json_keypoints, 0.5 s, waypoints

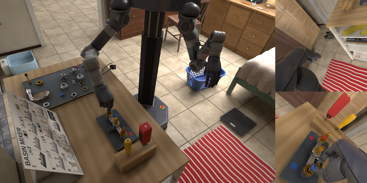R 604 -172 959, 0 0 -100, 73 68 -1, 0, tips 15 37 124, 16 56 125, 7 44 63, -10 42 56, -22 42 51. L 346 351 1016, 0 0 -100, -100 0 0, 96, tips 15 12 123, 21 -106 124, 4 -106 125, -13 -107 122, -28 -104 102. Base. Camera 1220 34 1693, -72 -7 -70, -13 99 4
{"right": {"points": [604.1, -171.8, 1079.5, 596.3, -179.0, 959.5, 610.9, -165.3, 959.4], "thumb": [14.7, 37.1, 123.9], "index": [16.0, 56.5, 125.4], "middle": [6.8, 44.3, 63.4], "ring": [-10.3, 42.0, 56.1], "little": [-21.8, 41.8, 51.5]}, "left": {"points": [346.0, 350.9, 1136.4, 288.4, 350.8, 1016.1, 404.4, 350.9, 1016.6], "thumb": [15.0, 12.0, 123.1], "index": [21.1, -105.7, 124.2], "middle": [4.0, -106.2, 125.3], "ring": [-12.6, -106.9, 121.5], "little": [-28.2, -104.4, 102.2]}, "base": [0.0, 0.0, 0.000]}

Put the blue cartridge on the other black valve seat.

{"right": {"points": [604.4, -176.6, 1071.4, 596.6, -182.0, 951.4, 611.2, -167.9, 951.5], "thumb": [16.7, 53.3, 118.3], "index": [19.0, 39.5, 118.6], "middle": [6.7, 44.3, 63.2], "ring": [-10.5, 42.2, 55.8], "little": [-21.4, 41.8, 51.5]}, "left": {"points": [346.2, 350.9, 1136.2, 288.6, 350.9, 1016.0, 404.6, 351.0, 1016.4]}}
